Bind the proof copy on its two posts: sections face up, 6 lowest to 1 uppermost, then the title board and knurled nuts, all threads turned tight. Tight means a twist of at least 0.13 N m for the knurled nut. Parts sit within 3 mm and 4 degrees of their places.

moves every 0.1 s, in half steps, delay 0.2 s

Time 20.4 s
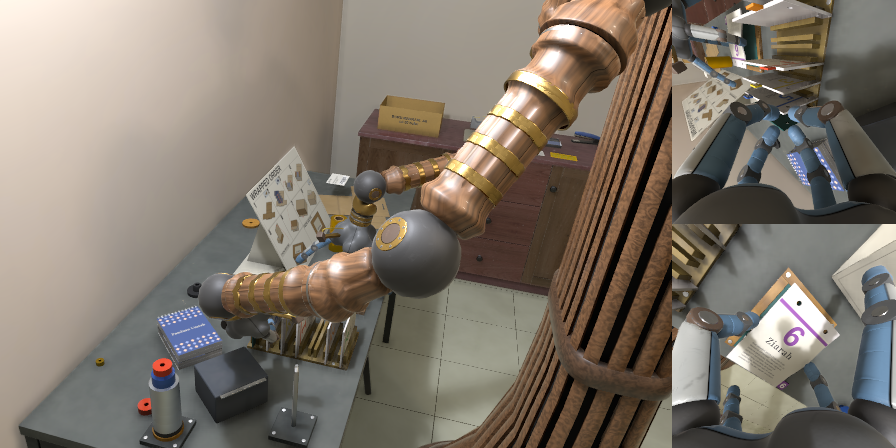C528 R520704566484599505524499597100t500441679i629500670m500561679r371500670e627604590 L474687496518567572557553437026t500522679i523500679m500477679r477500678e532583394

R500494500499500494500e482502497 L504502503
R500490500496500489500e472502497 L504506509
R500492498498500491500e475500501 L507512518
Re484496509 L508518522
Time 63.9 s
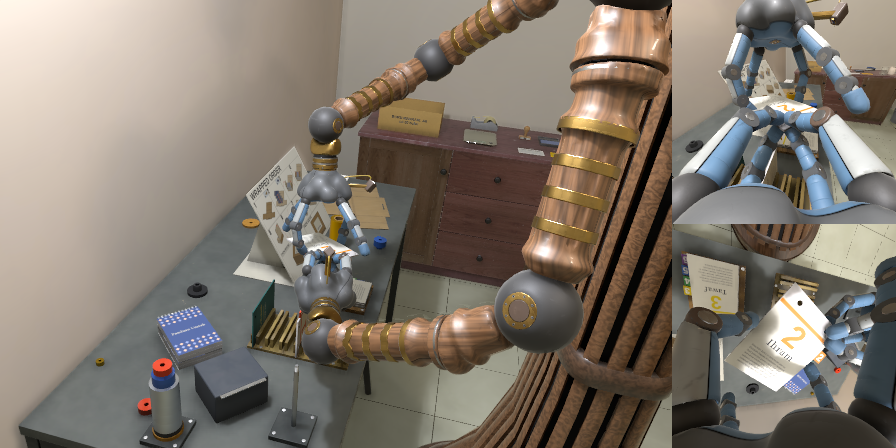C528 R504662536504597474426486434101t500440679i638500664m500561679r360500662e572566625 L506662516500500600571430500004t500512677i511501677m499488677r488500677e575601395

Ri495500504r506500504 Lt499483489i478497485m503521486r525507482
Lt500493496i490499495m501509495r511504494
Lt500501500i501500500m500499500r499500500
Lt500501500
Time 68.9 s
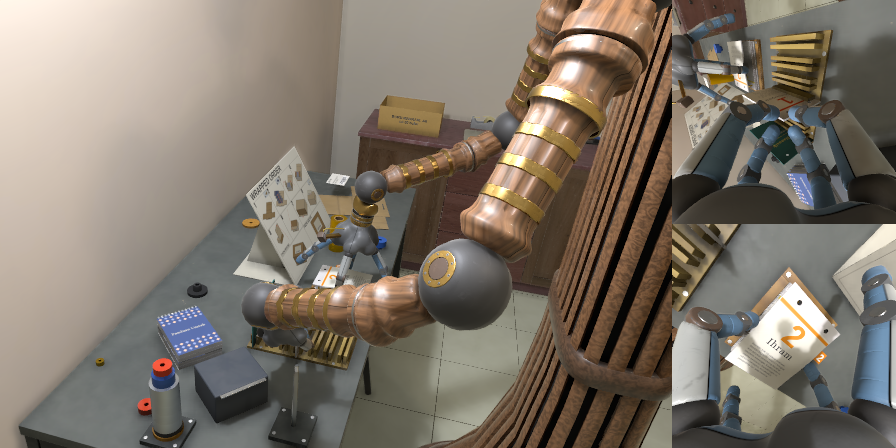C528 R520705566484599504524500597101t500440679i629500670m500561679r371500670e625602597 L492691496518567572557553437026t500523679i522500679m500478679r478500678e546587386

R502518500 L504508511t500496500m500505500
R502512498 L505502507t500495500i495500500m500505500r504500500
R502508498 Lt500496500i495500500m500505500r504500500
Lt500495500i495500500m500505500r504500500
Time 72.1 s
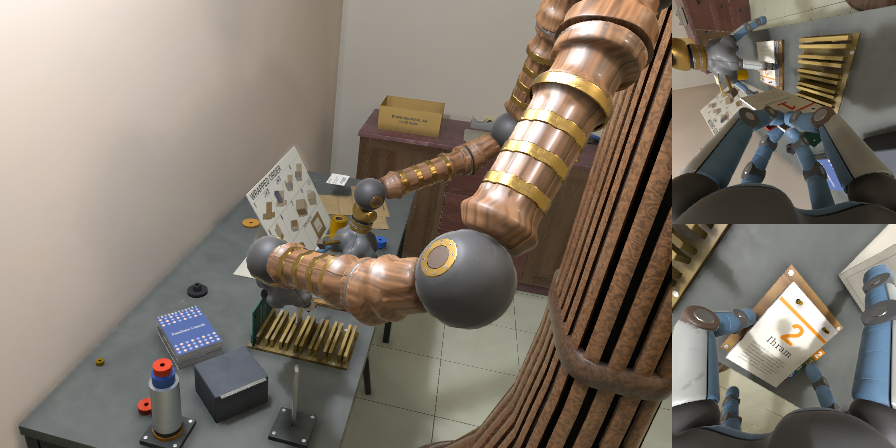C528 R520708566484599505524499597115t500433679i633500668m500568679r366500667e624602595 L493667499517568572557552437004t500512677i512501677m499488677r487500677e543579376

R502390500500488500500m500499500r494500495 L502488500507490475500
R502382502500472500500i503500497r497500497 L502498500511484465500
R501378504500446498500i502500498r498500498 L500500500512478458500
R502376502500422498500 L504502503514476450500
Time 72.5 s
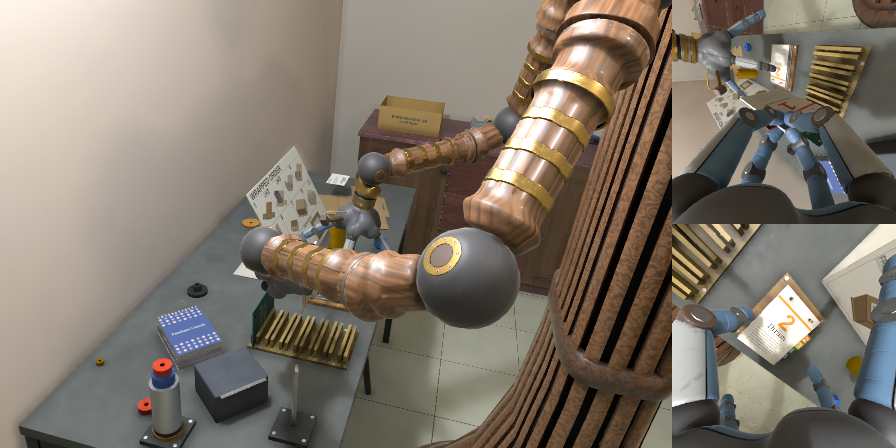C528 R520688566483599504518499598119t500431679i644500659m500570679r356500659e627599601 L493661499521562575568546443004t500512677i512501677m499488677r488500677e543578374

R502378502500406498500m500499500 L505502505515474446500e516530532
R500382502498398498500 L511504508513474445500
R500402502498396498500 L516504513513474445500t500482488i473496481m504527481r526504481
R498428500498396498500e424402587 L520504520515474446500
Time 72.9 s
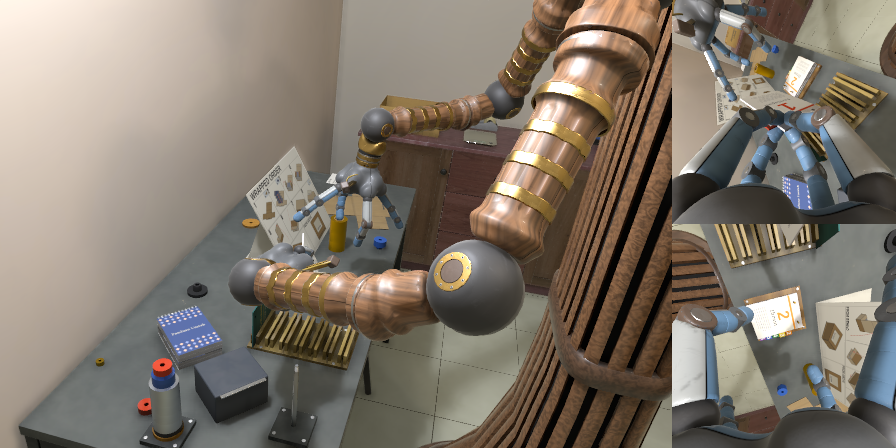C528 R521662566484599495459498591119t500431679i646500658m500570679r354500657e622587621 L494661500527544585590520461004t500512677i512501677m499488677r488500677e547584380

R495458493498396498500e414408567 L524504523515472446500
R487482483498396498500e402422542 L526502521513472445500
R474498458498398498500e381440513 L524504521513474445500
R460502435498400498500e360452485 L522502521515474446500
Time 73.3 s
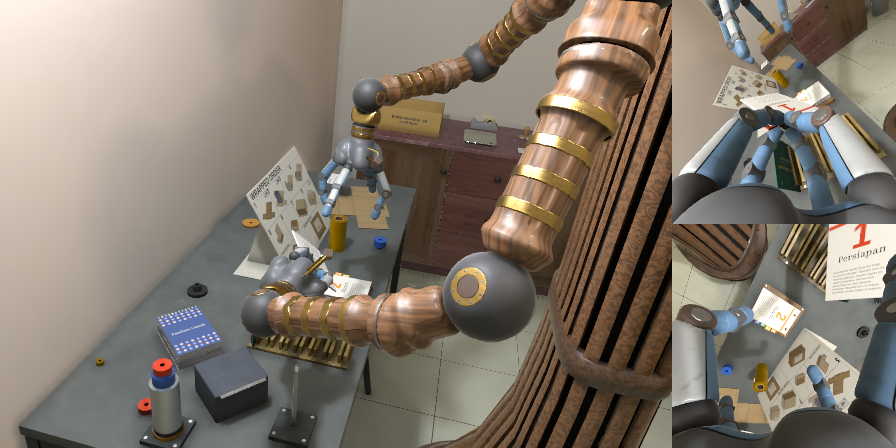C528 R520650565494599486407499536119t500431679i646500658m500570679r354500657e607567639 L498662505523524594597484481004t500512677i512501677m500488677r488500677e555591386

R452502421500404500500e354460463 L524504521514476450500
R451502419500410500500 L522502521513476454500
R453502419500426500500 L524500521512480460500
R456502424500446500500 L526500523509484467500
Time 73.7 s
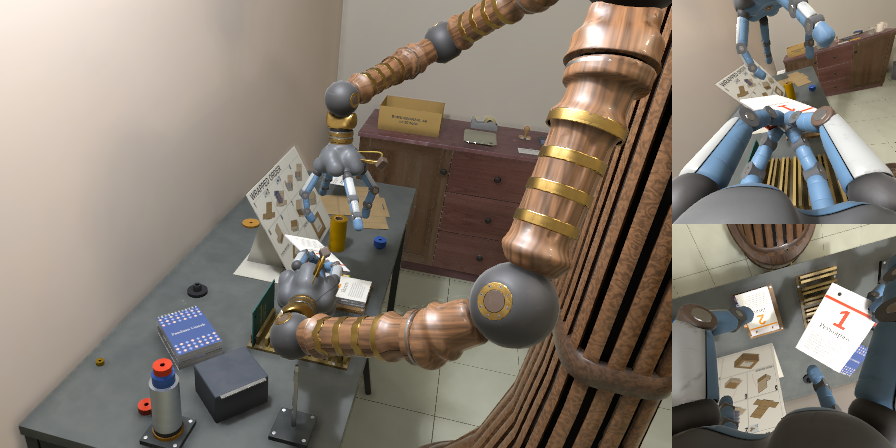C528 R511650551506599486407500462119t500431679i646500658m500570679r354500657e579555638 L502662510510508599585448495004t500512677i512501677m500488677r488500677e565598391

R470502445500470500500 L522500521506490479500
R485502471500488502500 L519498518505494487500i473495481m505527481
R496500489 L512500511
L509498506
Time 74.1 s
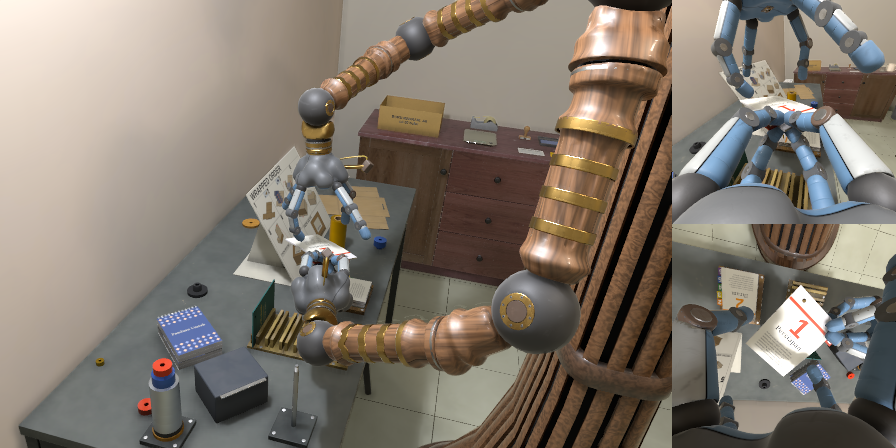C528 R503651538512599489426502433119t500431679i646500658m500570679r354500657e558553625 L505662515500500600572431500004t500512677i512501677m500488677r488500677e575601395

hold
L502498500
L502500500500500500500m506527481r526505481
hold
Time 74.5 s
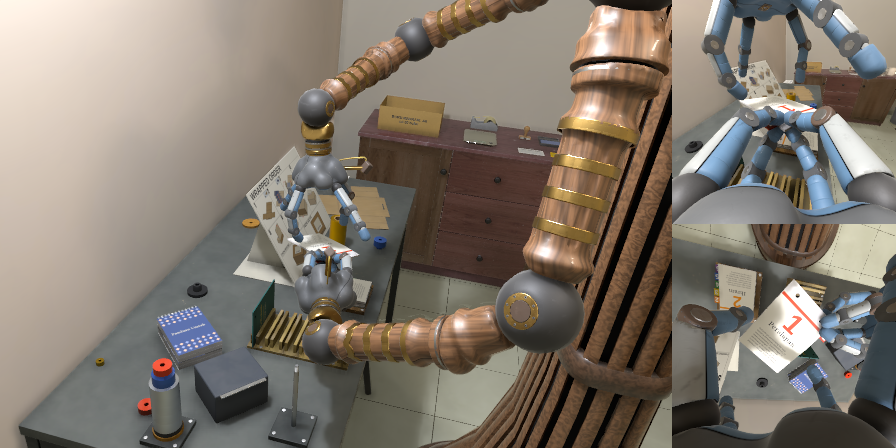C528 R503651537511599489426501432119t500431679i646500658m500570679r354500657e557553624 L507662516500500600571429500004t500512677i512501677m500488677r488500677e576602395

L502498498
hold
hold
R504504501498500502500
R506510501493500503500
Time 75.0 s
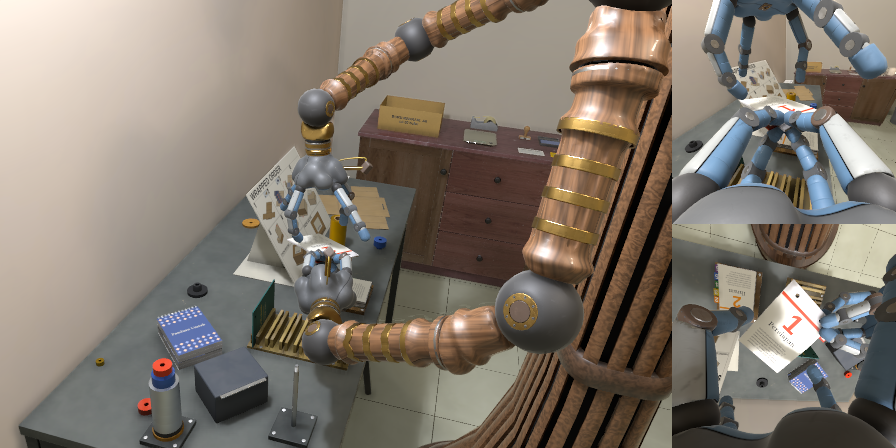C528 R503651537511599489426501433119t500431679i646500658m500570679r354500657e557553624 L507662516500500600571429500004t500512677i512501677m500488677r488500677e576602395

R508520502491500504500e522512511
R508528500488502508500e530518512
R510532500486502507500
R509534498484500507500t500502500m500498500
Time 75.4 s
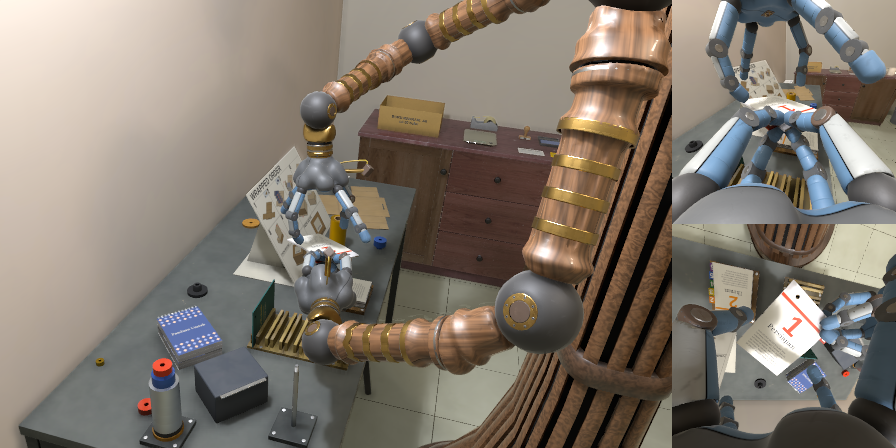C528 R503654537509598485426496433119t500431679i646500658m500570679r354500657e560555625 L507662516500500600571429500004t500512677i512501677m500488677r488500677e576602395

R507528497488500508500t500505500m500495500
R505518497491500506500 Lt499482488i473494482r526506482
R503508496t500505500m500495500
Rt500506500m500495500
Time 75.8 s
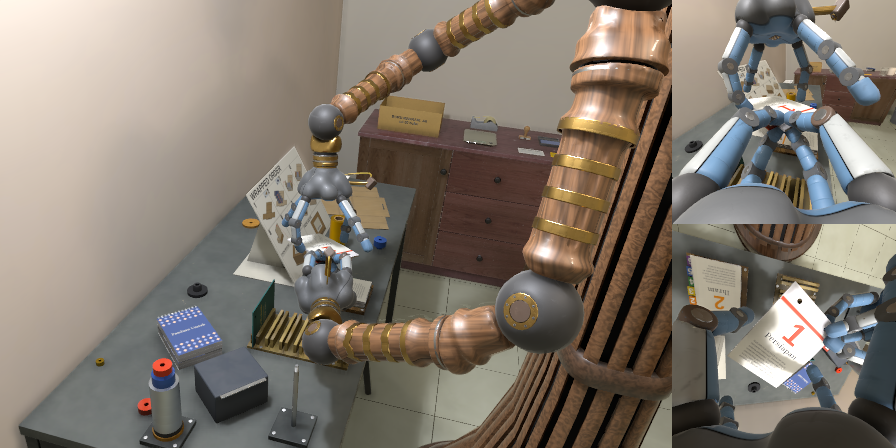C528 R504661536504597475426486434115t500433679i646500658m500568679r354500657e568560627 L507662516500500600571429500004t500512677i512501677m500488677r488500677e576602395

Rt500506500m500495500
Rt500506500m500495500
Rt500500499m500499500
Rt500504499i498500502m500495499r502500502
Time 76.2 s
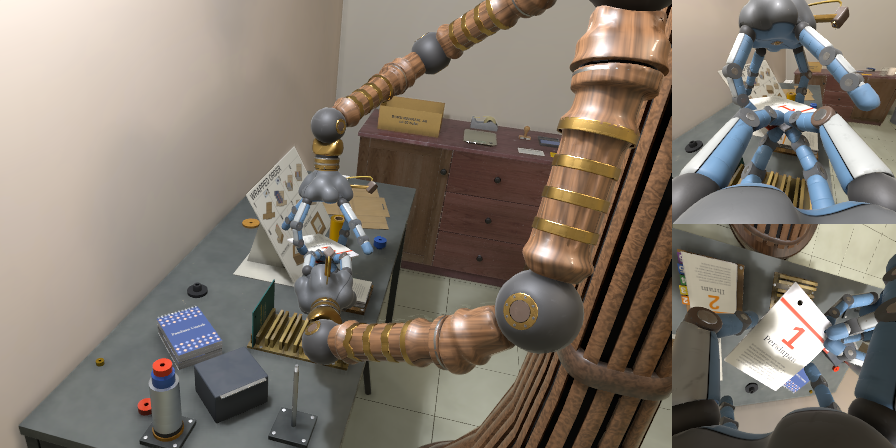C528 R504662536503596473427483434103t500439679i646500658m500562679r354500657e570561628 L507662516500500600571429500004t500512677i512501677m500488677r488500677e576602395

Rt500505499i494500505m500494499r506500505
Ri492500506r507500506
Ri492500506r508500506
Ri493500505r508500506 Lt499482488i473493481m507527482r526507482
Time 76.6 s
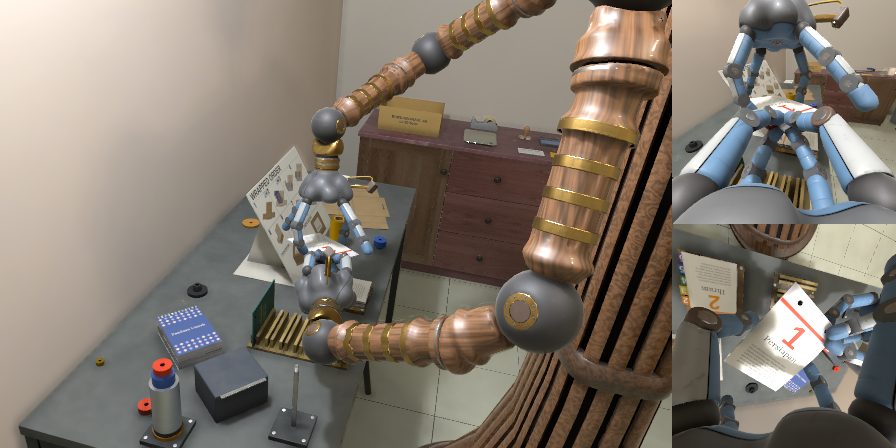C528 R504662536503596473427484434101t500440679i644500659m500561679r356500659e570561628 L507662516500500600571429500004t500512677i512501677m500488677r488500677e576602395

Ri495500504r508500505
Ri495500504r506500504
Ri495500504r505500503 Lt500489493i483496490m504517490r517504490
Lt500498499i497499498m501503498r503501498
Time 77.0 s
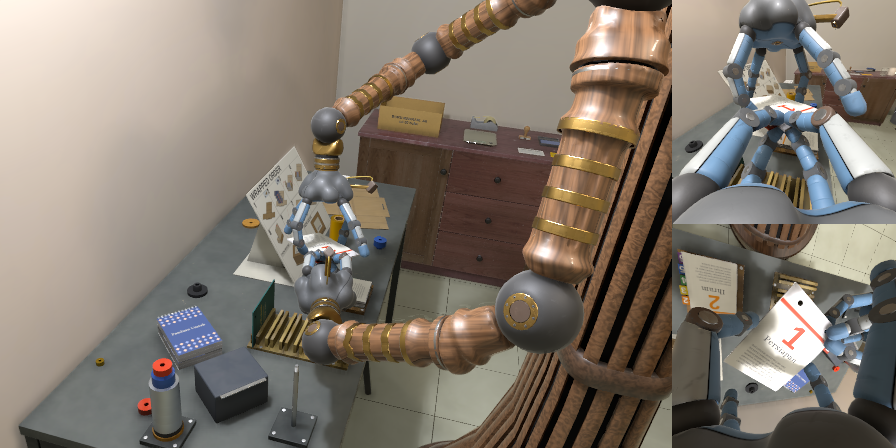C528 R504662536503596473427484434101t500440679i635500666m500561679r366500667e570561628 L507662516500500600571429500004t500512677i512501677m500488677r487500677e576602395

Lt500501500i501500500m500499500r499500500
Lt500501500i501500500m500499500r499500500
Lt500502499i502499499m501498499r499501499
Lr499501499
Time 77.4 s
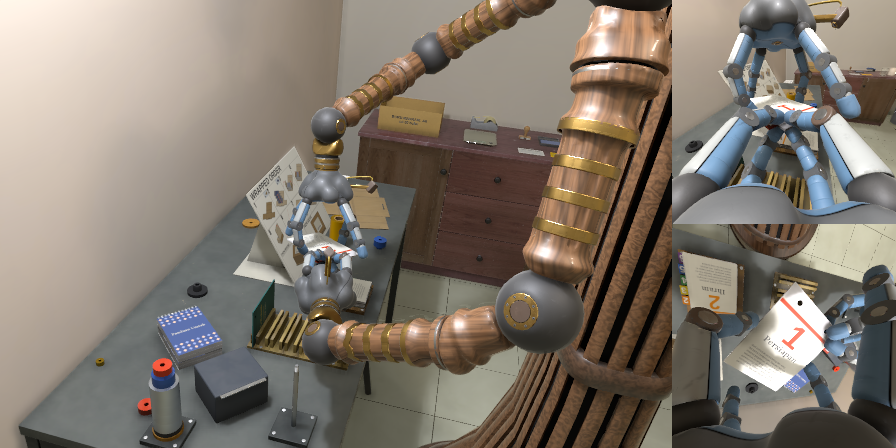C528 R504662536503596473427484434101t500440679i630500670m500561679r371500669e570561628 L507662516500500600571429500007t500514678i513501678m499487678r486499678e576602395

Lm501498500
Lt500501500i501499500r498501500
R504498501 Lt500505501i507498501m501493501r494501501
R505498505 L503498496t500507502i509498502r491501502
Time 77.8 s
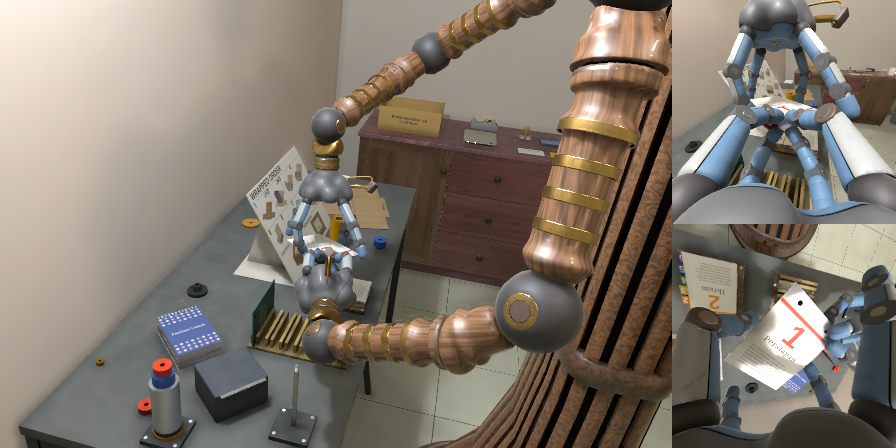C528 R504662536503596473427484434101t500440679i630500670m500561679r371500669e570561628 L507662516500500600571429500011t500516677i515501677m499485677r485499676e576602395

R511498516500506500500 L502498490m500494501r493500502
R520498532500516500500 L498500479i503500501r498500501
R531498549498534498500 L492502470499502504500e486492489
R540500565499560496500 L481504460496504511500
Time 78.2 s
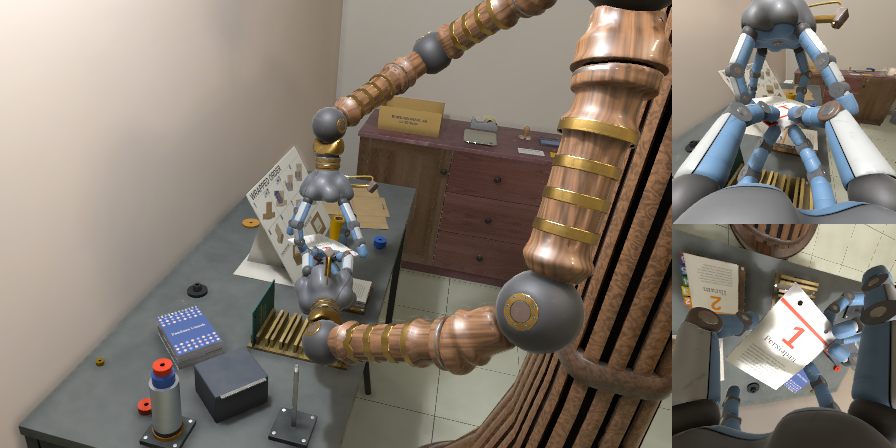C528 R505662537502596473425484436101t500440679i630500670m500561679r371500669e571561629 L506662515500500600571429500023t500522678i522500679m500479678r477500678e576602395

R545500572499582494500e619530529 L468506457493510523500
R545500572498592491500e627536517 L455510459491518537500e456500526
R542500567498596491500e627544498 L447512461488524549500e451504543
R535504558500598492500 L443516466487528555500e441500543
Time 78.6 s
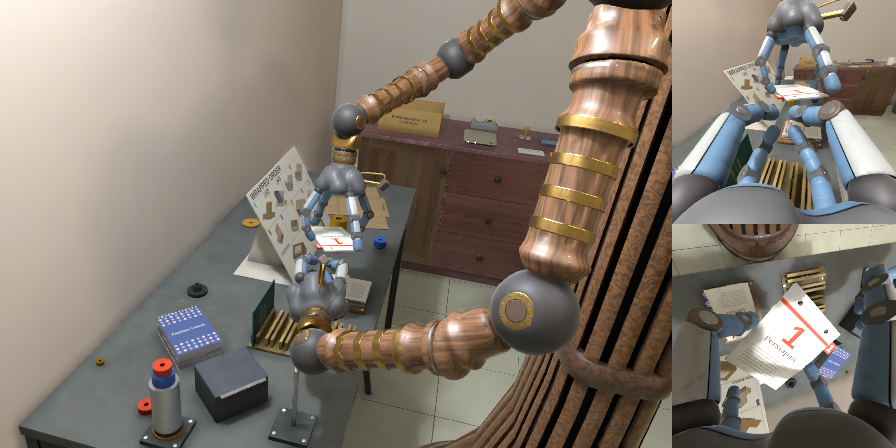C528 R512662550493596473405486472101t500440679i630500670m500561679r371500669e592566636 L502663507503503600577436499025t500523679i523500679m500478678r478500678e571600392

R528508544500596492500 L442518472484528558500e430490535
R519522526500594492500 L441520476484528558500e421476519
R510536510500594492500 L441520480485526556500e413466507
R504560499500596492500 L440522484484526558500e415462506
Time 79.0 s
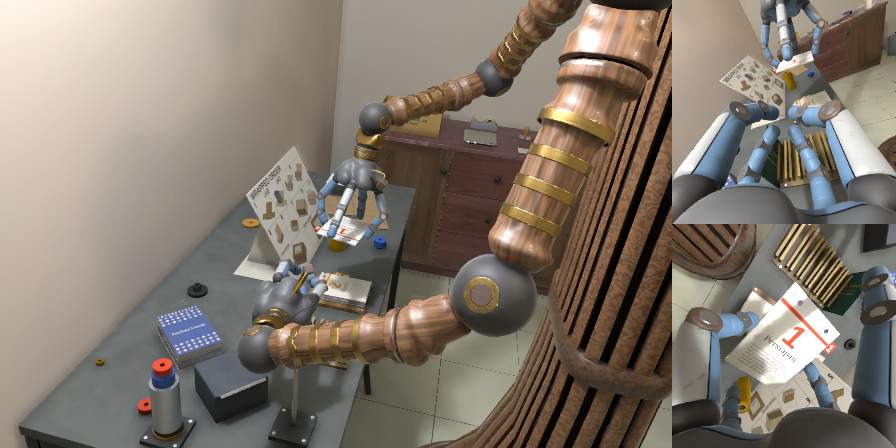C528 R519663564482596480410492543101t500440679i630500670m500561679r371500669e619577633 L491667500519517597594470487025t500523679i523500679m500478678r478500678e559599400

R503578496502598492500 L439524488484528560500e423462509
R503592494502598492500 L440528492484528562500e430466515
R503596494502596492500 L444534497484528562500e442470517
R501594494501576494500e480538425 L454538505484528562500
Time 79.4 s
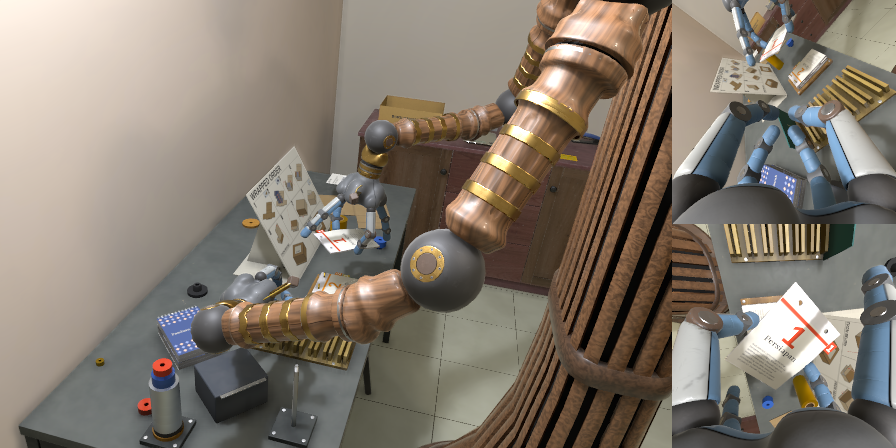C528 R520675566479598494462497592101t500440679i630500670m500561679r371500669e630593612 L477673496527537589594510467025t500523679i523500679m500478678r478500678e541592402

R503588494501554496500e461512480 L465538511484526560500
R504574499500528498500e461496511 L479534514486522550500
R504554501500510500500e468492518 L493526515489516537500
R504530501e479494512 L500516510493508523500
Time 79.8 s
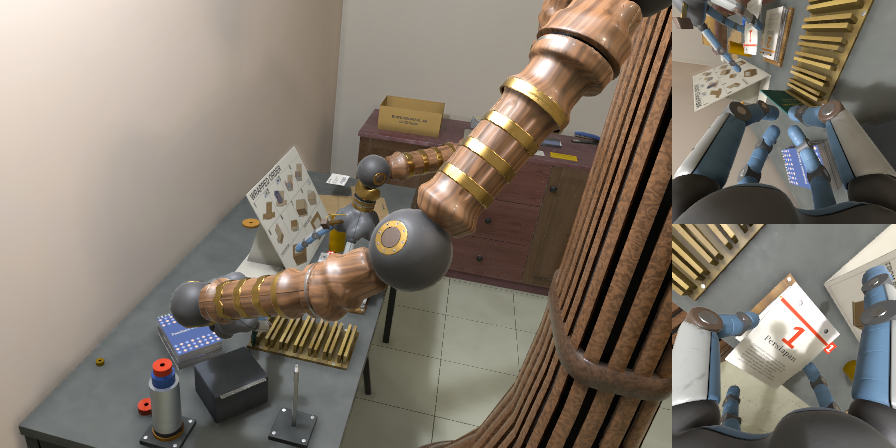C528 R520695566484599505520498598101t500440679i630500670m500561679r371500669e628602596 L466682496523559578572544446025t500523679i523500679m500478678r478500678e532587405

R504514499e489500502 L505506505498504510500
hold
hold
hold
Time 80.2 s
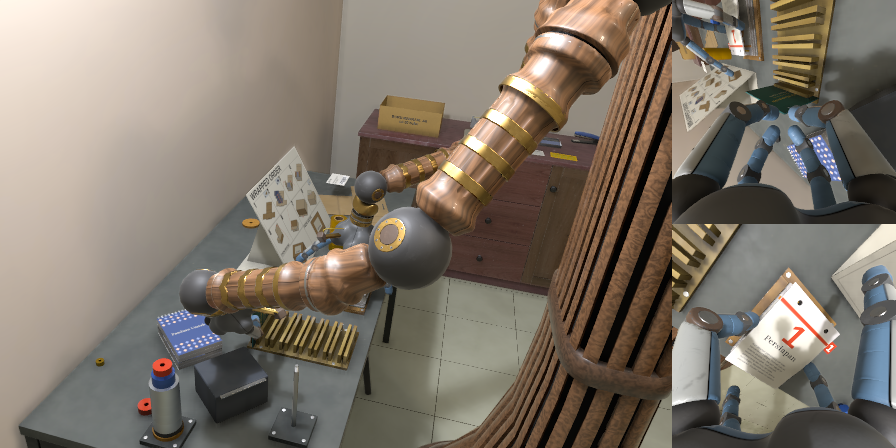C528 R520704566484599506524498597101t500441679i630500670m500561679r371500669e624601598 L465687499518566573557553437025t500523679i523500679m500478678r478500678e532587405

hold
R502498502 L503504505
L504508509
R502500502 L507514516498500502500
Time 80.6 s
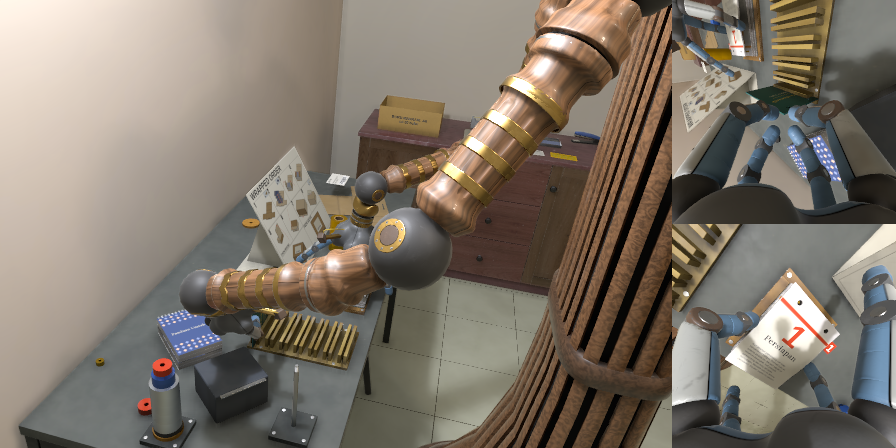C528 R520704566484599506524498597101t500441679i630500670m500561679r371500669e624601598 L465687498518566573558553438025t500523679i523500679m500478678r478500678e532587405

R502504500 L508518522
R502510500 L509520524
R502516500 L510520522500498500500t500497500i497500500m500502500r502500500
R502518498 L507514518t500495500i495500500m500504500r504500500
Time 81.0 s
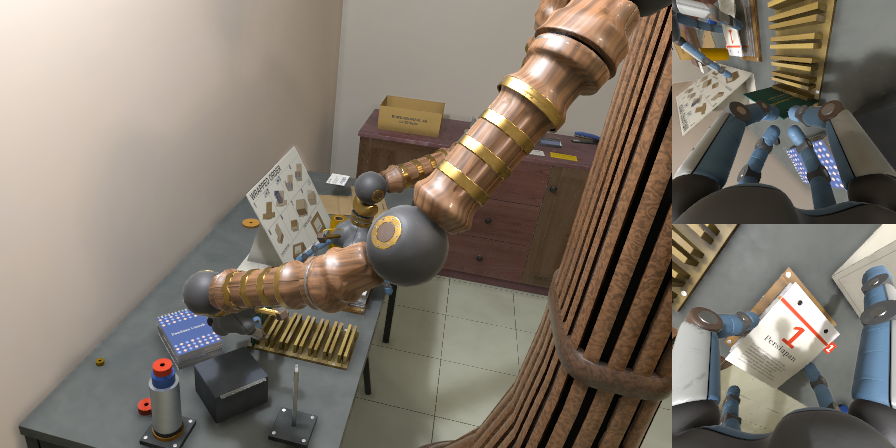C528 R520704566484599506524498597101t500441679i630500670m500561679r371500669e624601598 L466690502518567572557552437025t500523679i523500679m500478678r478500678e532588409

R502516498 L506508511t500495500i495500500
R502512500 L505504505t500495500i495500500m500504500r504500500
R502508500 Lt500495500i495500500m500504500r504500500
Lt500495500i494500500m500504500r504500500
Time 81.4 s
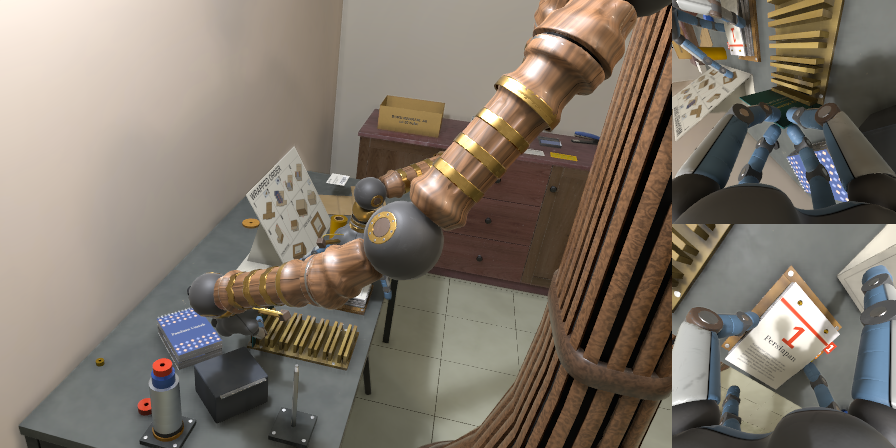C528 R520708566484599506524498597101t500441679i630500670m500561679r371500669e623602597 L467694506517567572558552437018t500518679i519500679m500481679r481500678e531589413

Lm500505500r505500500
Lt500499500i498500499m500501500r501500500
Lt500492495i487500492m500512493r512500493
Lt500484489i476500483m500523484r523500484
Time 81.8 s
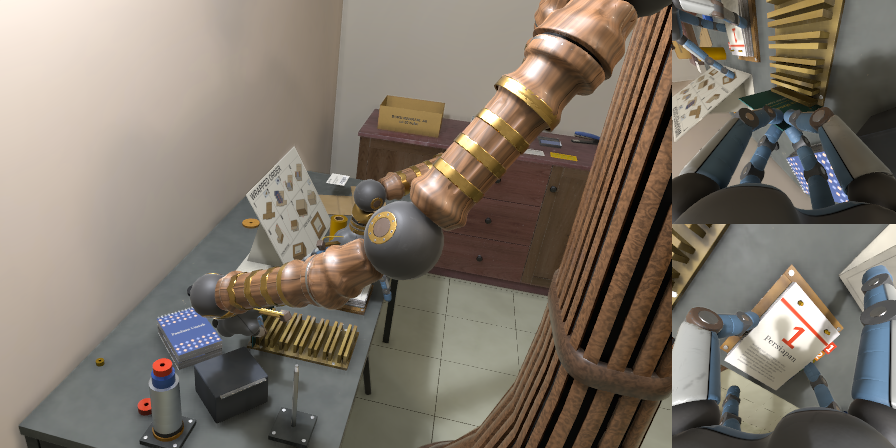C528 R520709566484599506524498597101t500441679i630500670m500561679r371500669e623602596 L467694506517567572558552438009t500513679i514500680m500484679r484500679e531589414

Lt500479486i470500478m500529479r529500479
Lt500481487i472500480m501527481r527501481
Lt500482488i473500481
Lr526502482
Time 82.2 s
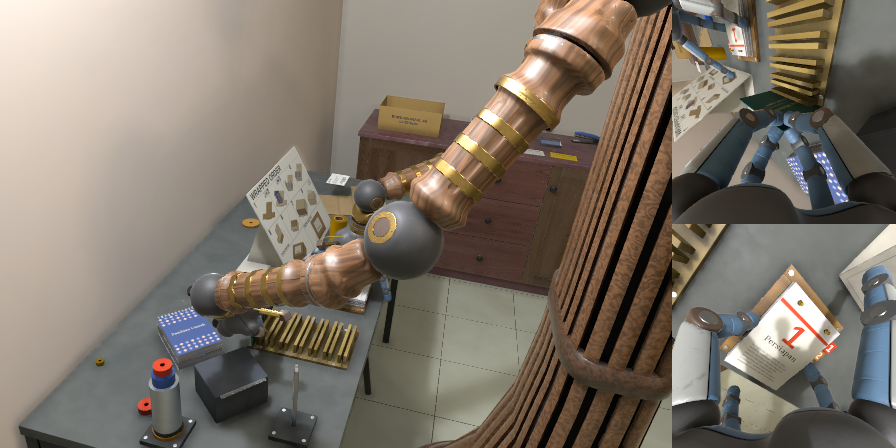C528 R520709566484599506524498597101t500441679i630500670m500561679r371500669e623602596 L467694506517567572558552438003t500510677i511500677m499488677r488499677e531589413

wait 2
Rt500502500m500497500 L502490498
Rt500501500m500500501 L502478498
Rt500499500m500501500 L502452498
Rt500498500m500502500 L502428500e501488451
Rt500497500m500503500 L502410498e499480445
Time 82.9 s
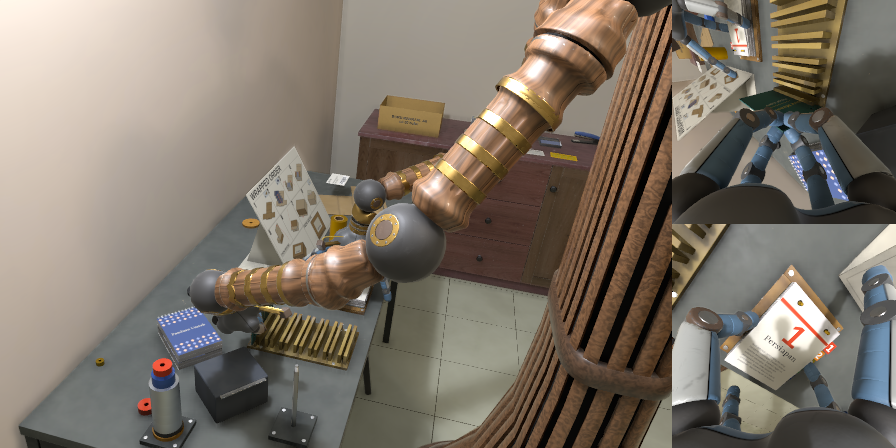C528 R520709566484599506524498597102t500440679i630500670m500562679r371500669e623602596 L467691506517567572558552437003t500510677i511500677m499488677r488499677e532589412

Rt500497500m500503500 L502402498m502526482r526503482e498478449
R502490500t500492500i507500495m500509500r493500496 L502406500e496480456
R502474500i511500492r489500493 L502418500e492482468
R502442500i512500491m500504500r489500492 L502444500504498493500e493488484
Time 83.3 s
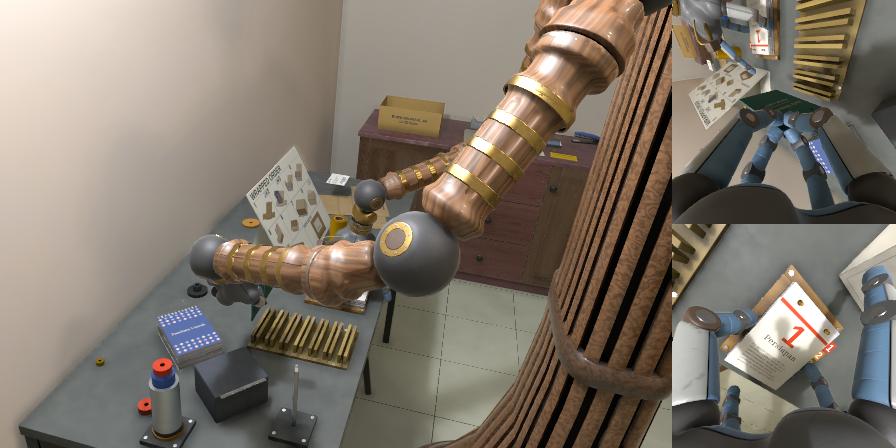C528 R520709566484599506524498597108t500436679i630500670m500565679r371500669e623602596 L467672506516568572558552437003t500510677i511500677m499488677r488499677e534586399

R502412500500498500500i509500493r491500493 L502470500505496487500
R502392500500488500500i506500495m500499500r494500495 L502488500507490477500
R502382502500472498500r496500496 L502498500509484467500
R502378502500446498500i502500498 L502502498513478456500
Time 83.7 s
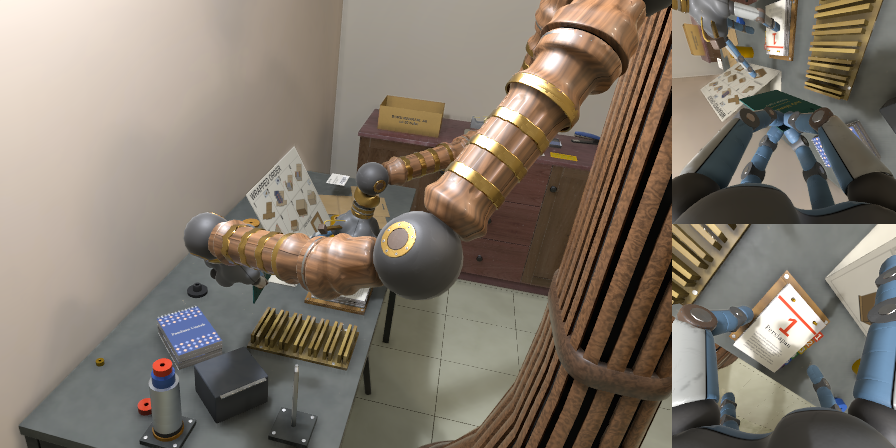C528 R520695566483598506522498597120t500430679i643500660m500570679r357500660e625600600 L467662506519565574563549440003t500510677i511500677m499488677r488499677e533583394

R502378500500422498500 L504502499514476450500i474499482m503526482r526504482
R502378502500406498500r499500499e451416613 L516502503515474446500e504514529
R500384502498400498500e437402614 L527502505515474446500e516518523
R500402502498396498500r499500500 L541502508515474446500e533528517
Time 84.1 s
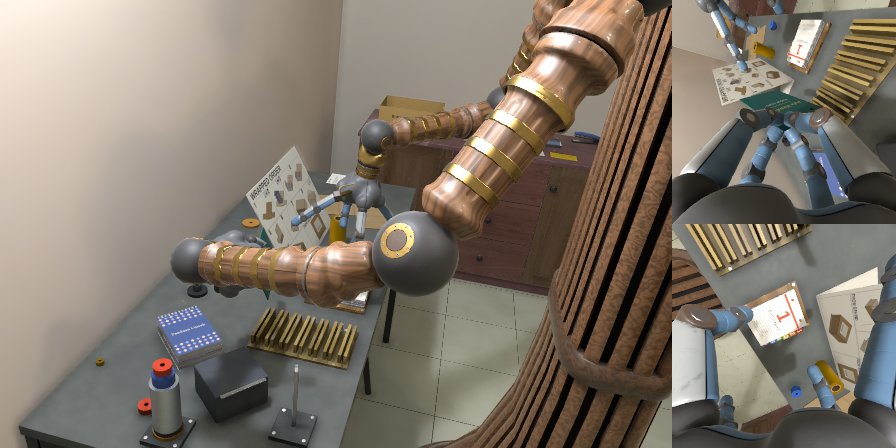C528 R520669566483599499477497597120t500430679i645500658m500570679r355500658e623590617 L467662506526550583585528456003t500510677i511500677m499488677r488499677e533586399

R498428498498396498500 L553502508515474446500e551536512
R496458491498396498500 L563502510515474446500e565540511
R489482482499396496500 L563502510515472446500e573540510
R473496460498398498500 L563504512513474445500
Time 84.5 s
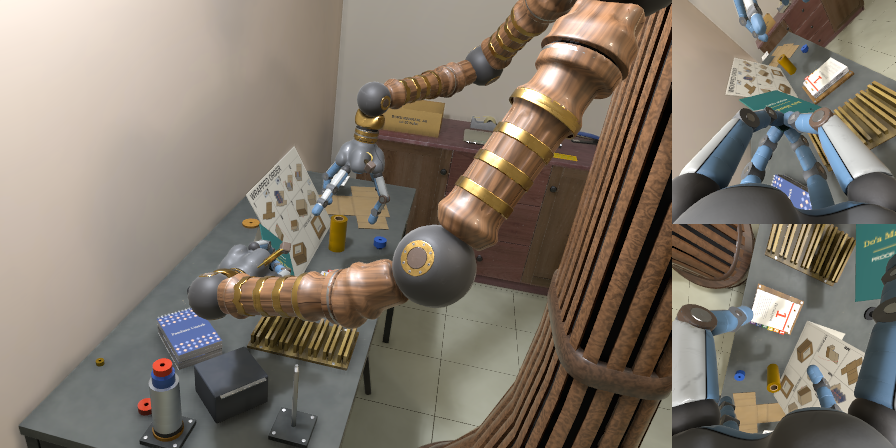C528 R520650566490599488416497553120t500430679i646500658m500570679r353500657e610569639 L477662509525529592597493476003t500510677i511500677m499488677r488499677e541592402

R457502437498400498500 L563504512515474446500t500481487r526505482e578534507
R452504421500404498500 L561502512514476450500e567522491
R449504417500410498500 L559500510513478454500e552508476
R451504419500428500500 L560500508512482460500e545502470
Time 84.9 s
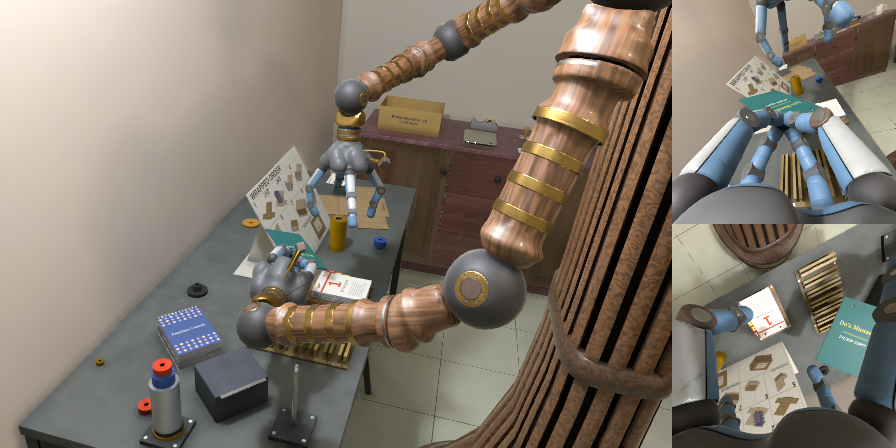C528 R514650556503599485402500479120t500430679i646500658m500570679r354500657e585554641 L490662512513511599589456493003t500510677i511500677m499488677r488499677e559600404

R458502424500446500500 L562500508509484465500e549506479
R472500444500468500500 L557500511507490477500e545506488
R485500471500488502500 L549498512504496489500
R496500491 L533498509503500494500
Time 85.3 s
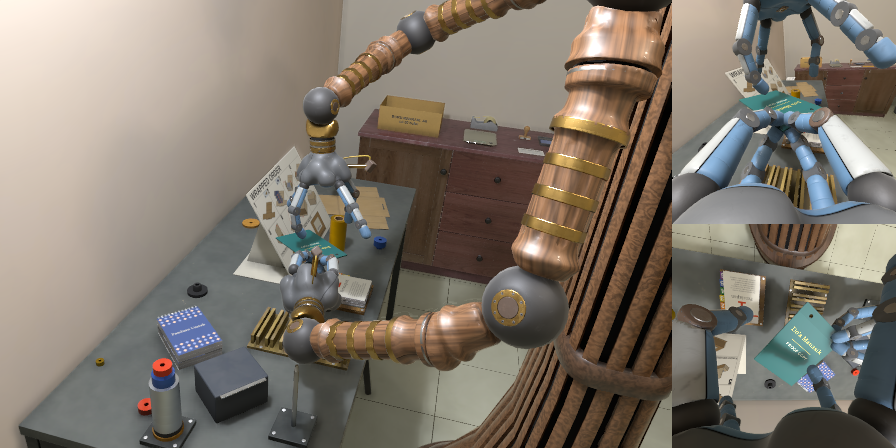C528 R504651539511599489425501434120t500430679i646500658m500570679r354500657e558549628 L501662514501501600573432500003t500510677i511500677m499488677r488499677e572602398

L517498505500500498500m504526482r526506482
hold
hold
hold
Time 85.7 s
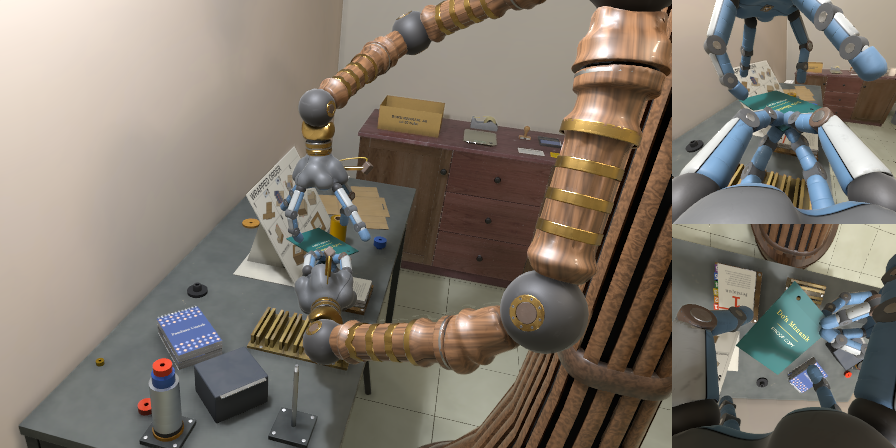C528 R503651537511599489426500433120t500430679i646500658m500570679r354500657e554549624 L507662516499500600571429501003t500510677i511500677m499488677r488500677e578603396

hold
hold
hold
R502504498498500500500
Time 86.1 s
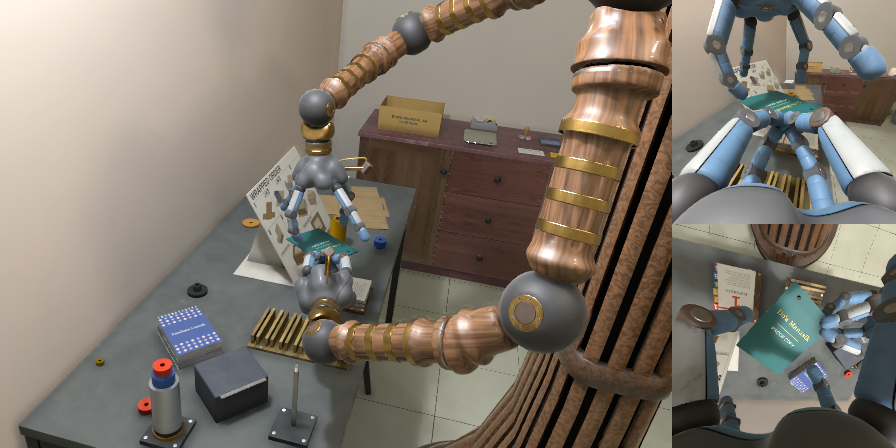C528 R503651537510599489426500433120t500430679i646500658m500570679r354500657e555549625 L506662516499500600571429501003t500511677i511500677m499488677r488500677e578602396

R502510498
R503520496
R505526493498500500500
R505530493
R505528497498500502500t500503500m500497500 Lm505525482r525507482
